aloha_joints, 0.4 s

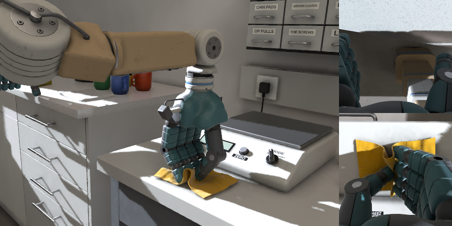R joints 30 49 54 -137 92 83, 522 -617 878, 1 -1 -100, 19 98 -1, 0, tips 0 -14 180, 43 7 183, 14 7 184, -14 7 184, -43 7 183. L joints 50 14 60 16 -108 98, 653 241 942, 0 0 -100, 0 -100 0, 156, tips 0 97 180, 43 -93 183, 14 -93 183, -14 -93 183, -43 -93 183. Torso joints 588. Camera -77 -928 1172, 81 53 -24, 55 -84 3
[0.880, 0.237, 1.043, 0.273, -1.887, 1.710, 1.00, 0.000, 0.097, 0.180, 0.043, -0.093, 0.183, 0.014, -0.093, 0.183, -0.014, -0.093, 0.183, -0.043, -0.093, 0.183, 0.524, 0.852, 0.935, -2.392, 1.606, 1.446, 0.00, 0.000, -0.014, 0.180, 0.043, 0.007, 0.183, 0.014, 0.007, 0.184, -0.014, 0.007, 0.184, -0.043, 0.007, 0.183, 0.588]

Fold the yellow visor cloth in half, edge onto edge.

[0.877, 0.239, 1.049, 0.274, -1.889, 1.711, 1.00, 0.000, 0.097, 0.180, 0.043, -0.093, 0.183, 0.014, -0.093, 0.183, -0.014, -0.093, 0.183, -0.043, -0.093, 0.183, 0.511, 0.878, 0.991, -2.371, 1.640, 1.460, 0.00, 0.000, 0.007, 0.171, 0.043, -0.002, 0.180, 0.014, -0.002, 0.180, -0.014, -0.002, 0.180, -0.043, -0.002, 0.180, 0.588]
